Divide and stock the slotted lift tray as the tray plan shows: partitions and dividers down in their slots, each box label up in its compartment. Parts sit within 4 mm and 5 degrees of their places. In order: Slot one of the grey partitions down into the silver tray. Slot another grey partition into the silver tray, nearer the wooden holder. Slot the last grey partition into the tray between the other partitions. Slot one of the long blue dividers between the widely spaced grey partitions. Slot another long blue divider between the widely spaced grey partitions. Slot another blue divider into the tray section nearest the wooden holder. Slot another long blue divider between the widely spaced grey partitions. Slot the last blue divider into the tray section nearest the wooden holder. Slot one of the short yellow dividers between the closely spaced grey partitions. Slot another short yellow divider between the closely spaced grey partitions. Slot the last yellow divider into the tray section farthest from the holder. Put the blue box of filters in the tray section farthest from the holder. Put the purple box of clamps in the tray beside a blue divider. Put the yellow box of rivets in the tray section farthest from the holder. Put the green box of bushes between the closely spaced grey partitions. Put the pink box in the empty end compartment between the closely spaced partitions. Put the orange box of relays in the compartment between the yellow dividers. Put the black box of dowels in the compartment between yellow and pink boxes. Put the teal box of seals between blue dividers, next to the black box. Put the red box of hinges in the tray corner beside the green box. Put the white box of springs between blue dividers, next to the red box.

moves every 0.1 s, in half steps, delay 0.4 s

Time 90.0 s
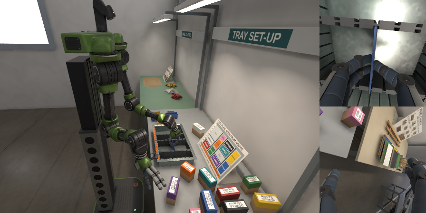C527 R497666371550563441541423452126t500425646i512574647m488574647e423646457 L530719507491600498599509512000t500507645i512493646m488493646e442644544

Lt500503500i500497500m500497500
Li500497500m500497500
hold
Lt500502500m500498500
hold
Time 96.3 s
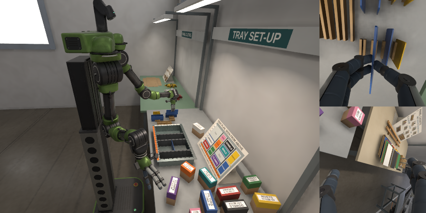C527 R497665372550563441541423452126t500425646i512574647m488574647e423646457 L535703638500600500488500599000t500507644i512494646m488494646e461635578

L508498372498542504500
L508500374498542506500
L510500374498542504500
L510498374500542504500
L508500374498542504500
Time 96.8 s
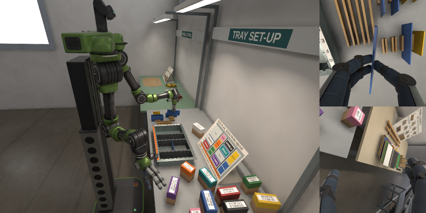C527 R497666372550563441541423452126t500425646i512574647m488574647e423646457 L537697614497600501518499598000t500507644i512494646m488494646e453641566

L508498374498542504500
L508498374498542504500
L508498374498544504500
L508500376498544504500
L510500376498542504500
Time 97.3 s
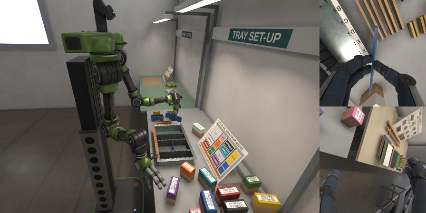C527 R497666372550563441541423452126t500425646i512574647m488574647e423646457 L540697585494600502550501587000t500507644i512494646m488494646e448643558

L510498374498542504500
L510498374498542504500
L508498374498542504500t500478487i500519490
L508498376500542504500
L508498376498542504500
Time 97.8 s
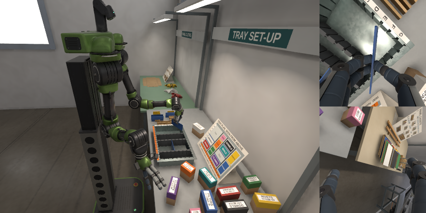C527 R497666372550563441541423452126t500425646i512574647m488574647e423646457 L542697556492600504576504565000t500507644i512494646m488494646e448643551

L508498374498542504500
L508500378498542504500
L508506396498536502500
L504514424498526502500
L501514458498514502500
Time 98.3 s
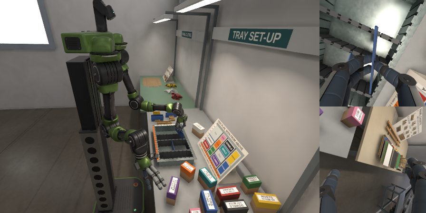C527 R497666372550563441541423452126t500425646i512574647m488574647e423646457 L545697527490599507593507536000t500507644i512494646m488494646e453641543

L499506484
hold
hold
hold
L496506504498502500500
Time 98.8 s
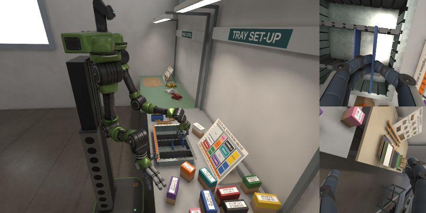C527 R497666371550563441541423452126t500425646i512574647m488574647e423646457 L546699507489599509598509515000t500507644i512494646m488494646e457638538

L496516504498504502500
L496520504
L498518504498502502500
L498516506490500499500
L495520510480500498500
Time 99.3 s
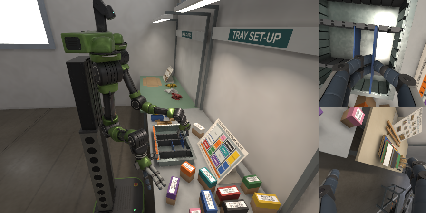C527 R497666372550563441541423452126t500425646i512574647m488574647e423646457 L546700508489599508599510514000t500507644i512494646m488494646e457638538

L495530512482500497500
L497540510
L498548506
L498554502
L498552502
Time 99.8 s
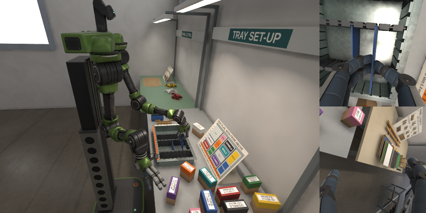C527 R497666371550563441541423452126t500425646i512574647m488574647e423646457 L546705509489599501599511512000t500507644i512494646m488494646e455639541

L498544502
L498530502
L498520502t500483492i500515493m500517492
L498510502t500494498i500505498m500506498
Lt500501500i500499500m500499500
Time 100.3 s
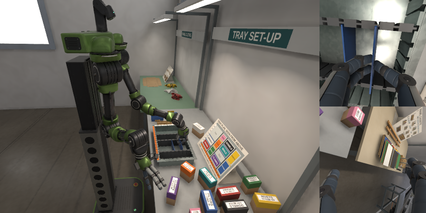C527 R497666371550563441541423452126t500425646i512574647m488574647e423646457 L546717509489599498599511512000t500507644i512494646m488494646e457638540

Lt500502500i500498500m500498500
Lt500503499i500497499m500497499
Li500498500
Li500499500m500499500
Lt500500501i500498500m500497500
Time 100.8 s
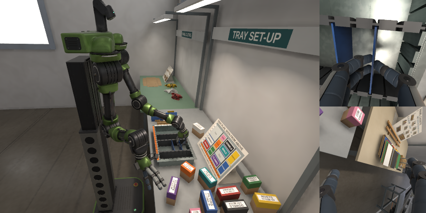C527 R497666372550563441541423452126t500425646i512574647m488574647e423646457 L546720509489599498599511512000t500509645i512492646m488492647e458638540

Lt500501501i500498500
Lt500501501m500498500
Lt500502501i500499501
hold
hold
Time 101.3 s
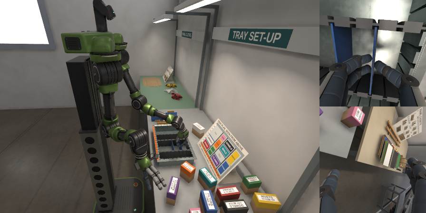C527 R497666372550563441541423452126t500425646i512574647m488574647e423646457 L546721509489599498599511512005t500512644i512489646m488489646e458638540

L498462502
L495428508t500502500i500498500m500497501
L486418529502490502500
L473438556504480502500m500498500
L461466583506468504500
L454486601506460504500
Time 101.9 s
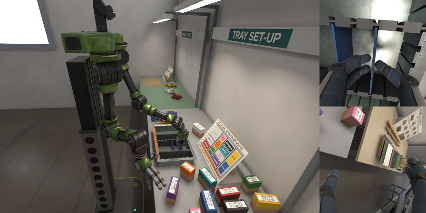C527 R497666371550563441541423452126t500425646i512574647m488574647e423646457 L546717509490599498599511512009t500513645i512488647m488488646e456639541

L451498610508456505500
L449502612508456505500
L449502612508458505500
L449500610508458505500
L449500610508458505500
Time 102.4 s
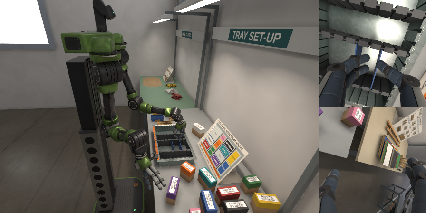C527 R497666372550563441541423452126t500425646i512574647m488574647e423646457 L539707525488599499594512532013t500515645i512486647m488486646e446643547

L449502610510456505500
L449502612510456505500
L451502612510458505500
L449502612508458505500
L451502610508458505500
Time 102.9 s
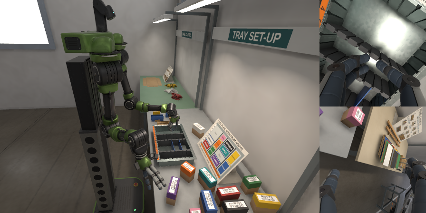C527 R497666372550563441541423452126t500425646i512574647m488574647e423646457 L527707551485599499577512563013t500515645i512486647m488486646e436646553

L449502610510456505500
L449500610510456505500
L449500610510458505500
L451500610508458505500
L451502612510458505500
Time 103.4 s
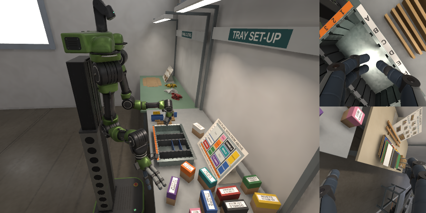C527 R497666372550563441541423452126t500425646i512574647m488574647e423646457 L516708577482598499551510586013t500515645i512486647m488486646e431647557

L451502612510458505500
L449502612510458505500
L451502608508458505500
L456512597508462505500
L466520578506470502500
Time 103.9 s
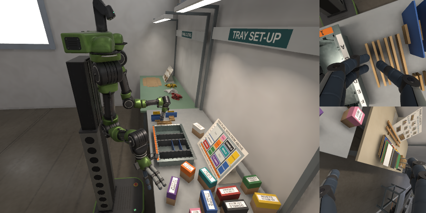C527 R497666372550563441541423452126t500425646i512574647m488574647e423646457 L505708602479598498518506598013t500515645i512486647m488486646e432647560

L478518546506482502500
hold
hold
L498498500
hold
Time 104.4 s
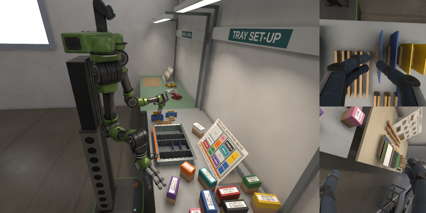C527 R497666372550563441541423452126t500425646i512574647m488574647e423646457 L495711624477597496488501599013t500515645i512486647m488486646e436645566

L498502500
L500514502
L500526502
L500538502
L498544500t500496500i500505500m500504500
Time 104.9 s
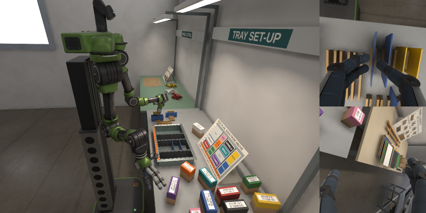C527 R497666372550563441541423452126t500425646i512574647m488574647e423646457 L494712625476597497487500599013t500515645i512486647m488486646e437645566

L498536500t500495500
L498524500t500495500i500506500m500505500
L498510500t500495500i500506500m500505500
Lt500495500i500506500m500505500
Lt500501500i500501499m500505500
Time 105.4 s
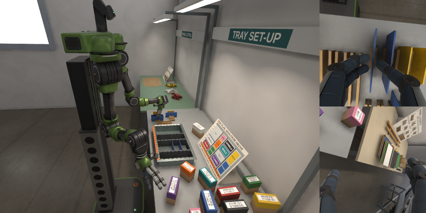C527 R497666372550563441541423452126t500425646i512574647m488574647e423646457 L495719626476597497487500599009t500513645i512488647m488487646e439645567

Lt500495497i500505497m500503498
Lt500484492i500513494m500510495
Lt500475486i500519491m500516491
Lt500474485i500521489m500519490
L498492500t500476485
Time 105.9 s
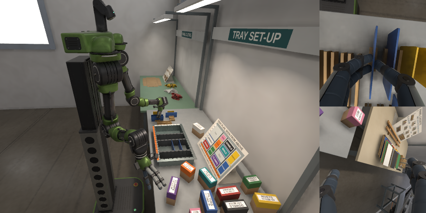C527 R497666372550563441541423452126t500425646i512574647m488574647e423646457 L495721626476597497487500599001t500510646i512493647m488493647e439645567

L498456500
L498416498
L501390490
L502390480500504500500
L505418466500518502500
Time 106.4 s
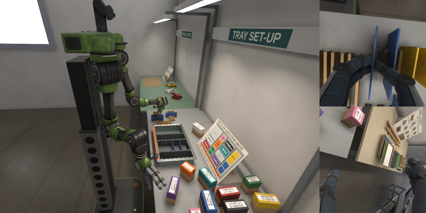C527 R497666372550563441541423452126t500425646i512574647m488574647e423646457 L495721626476597497487500599000t500507644i512493647m488493646e438645567

L505450456498532504500
L508476446498542506500
L509490439500544506500
L511496433500546504500
L510498431500546504500
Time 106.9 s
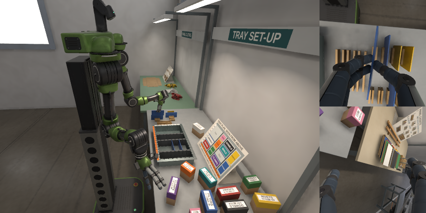C527 R497666372550563441541423452126t500425646i512574647m488574647e423646457 L495700622476597499493500600000t500507644i512493647m488493646e434646563

L512498431500546504500
L510500431500544504500
L512500431498544504500t500477487m500520490
L512498431498544504500
L512500429498546504500
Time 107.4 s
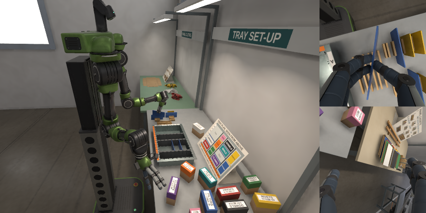C527 R497666372550563441541423452126t500425646i512574647m488574647e423646457 L498698607473596508529500596000t500507644i512493647m488493646e426647557

L510498431498546504500
L510500431498546504500
L510498431498544504500
L510500431500544504500
L510500431500544504500
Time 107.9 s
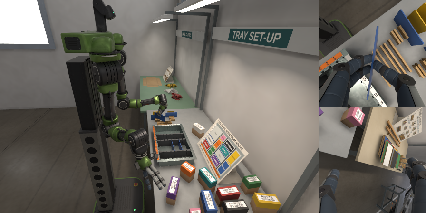C527 R497666372550563441541423452126t500425646i512574647m488574647e423646457 L501698591474595517561502579000t500507644i512493647m488493646e419647555

L512500431498546504500
L510498431498546504500
L509498433498546504500
L507500434498544504500
L507510442498536502500
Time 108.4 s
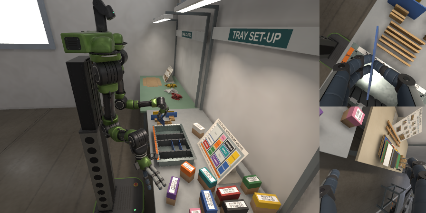C527 R497666372550563441541423452126t500425646i512574647m488574647e423646457 L504698575478594526585505552000t500507644i512493647m488493646e415647556

L505516456498528502500t500478487m500520489
L502514474498516502500
L501506490
hold
hold
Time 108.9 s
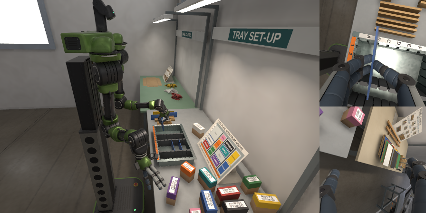C527 R497666372550563441541423452126t500425646i512574647m488574647e423646457 L507699561485594532597508521000t500507644i512493647m488493646e413647557

hold
L498508500500498500500
L498516500500496502500
L498520500
L498520502498498502500
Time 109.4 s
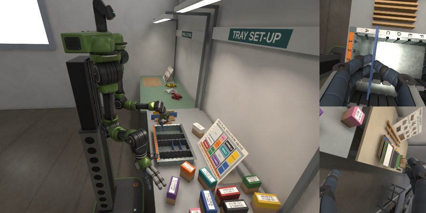C527 R497666372550563441541423452126t500425646i512574647m488574647e423646457 L507700559486594532598509517000t500507644i512493647m488493646e414647557

L498518506490500499500
L497518510480500496500
L495528510482500497500
L496540506
L498550502
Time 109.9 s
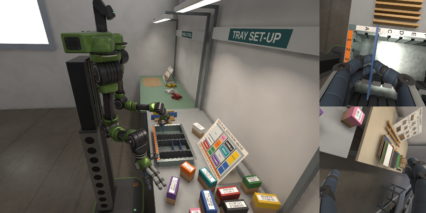C527 R497666372550563441541423452126t500425646i512574647m488574647e423646457 L507704559484594529598511518000t500507644i512493647m488493646e414647557

L500554502
L500552502
L498544500
L498532500
L498520500t500483492i500517492m500516492
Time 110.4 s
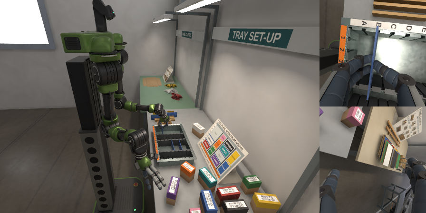C527 R497666372550563441541423452126t500425646i512574647m488574647e423646457 L507714560485596522598511517000t500507644i512493647m488493646e413647556

L498510502500500500500t500494498i500506498m500506498
Lt500501500i500499500m500499500
Lt500502500i500498500m500498500
Lt500503499i500497499m500497499
hold
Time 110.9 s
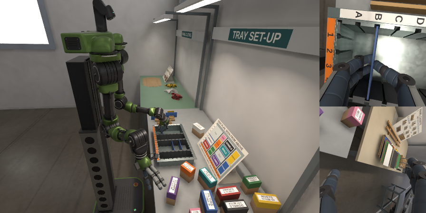C527 R497666372550563441541423452126t500425646i512574647m488574647e423646457 L507721560485596522598511517000t500507645i512493647m488493646e414647556

Lt500502500i500498500m500498500
Li500497500
Lt500502501
hold
Lm500499500
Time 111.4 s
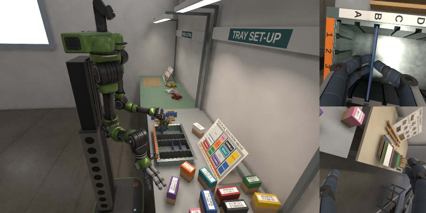C527 R497666372550563441541423452126t500425646i512574647m488574647e423646457 L507721560485596522598511517005t500511644i512490646m488489646e415647556

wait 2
L498464500
L500430504t500503500i500498500m500498500
L504418520500490498500
L511434541498480496500
L517462562498470494500
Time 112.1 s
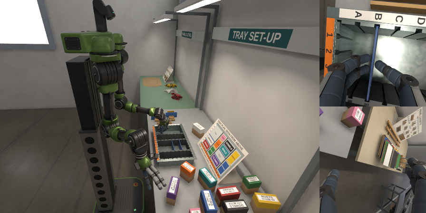C527 R497666372550563441541423452126t500425646i512574647m488574647e423646457 L507721560485596522598511517008t500513645i512487646m488488646e414647556

L522484576498462494500
L523498584498458494500
L523500588499458492500
L523500588501458492500
L523500588501458492500
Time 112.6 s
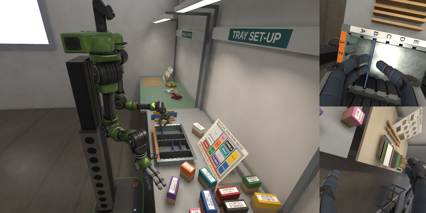C527 R497666372550563441541423452126t500425646i512574647m488574647e423646457 L510707568485597519595508530013t500515645i512485646m488486646e416647556

L523500586501458492500
L523498586501458490500
L523498586501458492500
L523500586499458492500
L523500586499458492500
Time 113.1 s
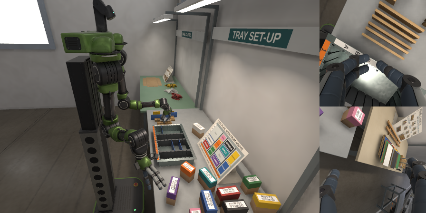C527 R497666372550563441541423452126t500425646i512574647m488574647e423646457 L515707588485598512580504560013t500515645i512485646m488486646e426647557

L523500588499458492500
L523500586501458492500
L523500586501458492500
L523500586501458492500
L523498586499458492500
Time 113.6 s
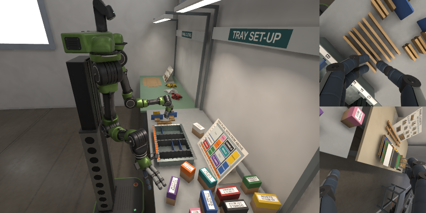C527 R497666372550563441541423452126t500425646i512574647m488574647e423646457 L521708607489599506555501583013t500515645i512485646m488486646e438645562

L523498586499458492500
L523498586499458492500
L523498586501458492500
L521500584501458492500
L518510574501464492500
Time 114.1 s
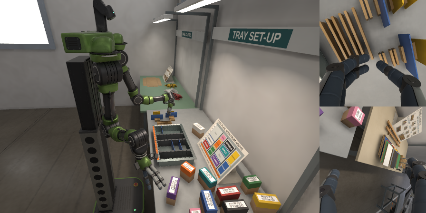C527 R497666372550563441541423452126t500425646i512574647m488574647e423646457 L527708627493600502524500597013t500515645i512485646m488486646e452640572

L516520557500470494500
L509516535500482496500
L503506514
hold
hold
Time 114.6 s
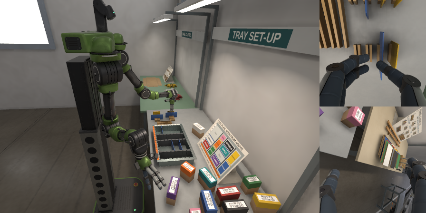C527 R497666372550563441541423452126t500425646i512574647m488574647e423646457 L533710646499600500492500600013t500515645i512485646m488486646e465630585

hold
hold
hold
L498498498
hold
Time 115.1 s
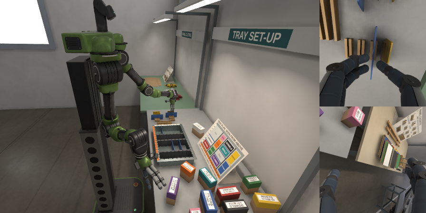C527 R497665372550563441541423452126t500425646i512574647m488574647e423646457 L534711649500600500487500599013t500515645i512485646m488486646e467628587

L498498496
hold
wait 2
L498512500
L498528502
L498540502
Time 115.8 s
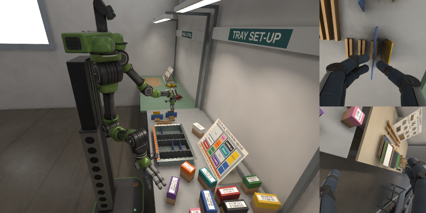C527 R497665372550563441541423452126t500425646i512574647m488574647e423646457 L534711649500600500487500599013t500515645i512485646m488486646e467628587

L498544502t500497500i500504500m500503500
L498534500m500504500
L496522498t500496500i500504500
Lt500496500i500505500m500504500
Lm500504500
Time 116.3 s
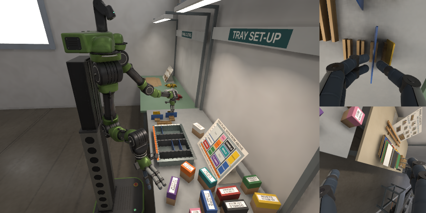C527 R497666372550563441541423452126t500425646i512574647m488574647e423646457 L534717649500600500487500599013t500515645i512485646m488486646e471624589

Lt500496500i500505500m500504500
Lt500496500i500505500m500504500
Lt500496498i500503498m500503498
Lt500487493i500511494m500510495
Lt500478486i500518490m500517490
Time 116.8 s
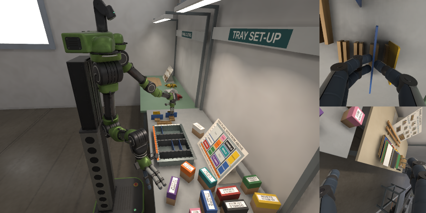C527 R497665372550563441541423452126t500425646i512574647m488574647e423646457 L534721649500600500487500599002t500510645i512492647m488492646e473622591

L498492500t500477486i500519490m500519490
L498462500i500519490
L498428500i500520490
L494402494
L493394483
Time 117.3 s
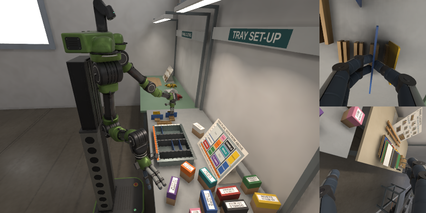C527 R497666372550563441541423452126t500425646i512574647m488574647e423646457 L534721649500600500487500599000t500507644i512493646m488493645e473622591

L491410457500510502500
L490434425500524504500
L486464397498534504500
L483484380498538504500
L480496372500540504500
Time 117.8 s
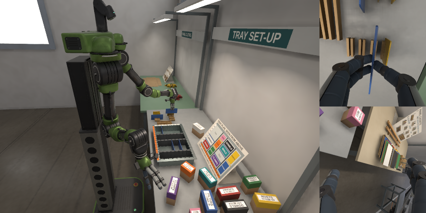C527 R497665372550563441541423452126t500425646i512574647m488574647e423646457 L534704648501600500487500599000t500507644i512494646m488493645e463632583

L480498370500540504500
L480500372500540504500
L482500374498538504500
L482500374498538504500
L484500374498538504500
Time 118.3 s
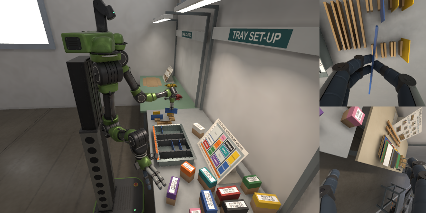C527 R497666372550563441541423452126t500425646i512574647m488574647e423646457 L530697624498600501514500599000t500507644i512494646m488493645e449642568

L482500374498538504500
L482498374498538504500
L482498374498540504500
L482498374498540504500
L482500374498538504500
